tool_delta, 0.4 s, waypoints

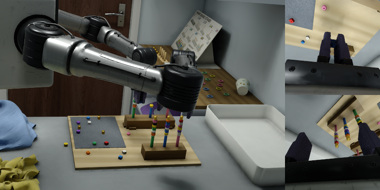R 176 584 1272, 1 100 0, -93 0 37, 94. L 61 657 1495, 0 100 0, 94 0 34, 12. Base. Camera 831, 4 39 92, 99 -11 0

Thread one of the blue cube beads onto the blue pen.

R500500500 L557565474500500511496 B500500500
